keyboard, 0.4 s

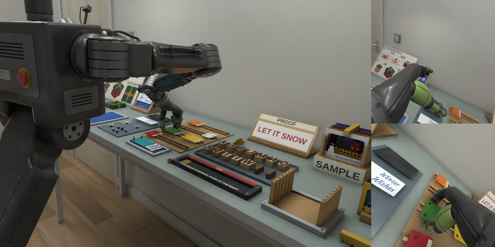R -54 388 1182, 1 100 1, 71 -2 70, 52, tips 16 12 124, 24 80 125, 7 80 125, -10 40 63, -21 39 56. L -262 55 1263, 86 51 8, -6 26 -96, 96, tips 15 12 123, 21 -106 124, 4 -106 125, -13 -107 122, -28 -104 102. Base. Camera 1229, 1 30 96, 100 -4 0

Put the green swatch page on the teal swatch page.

R> r8 x15 thumb 0 1 1 ring 0 0 -3 little 0 1 -2
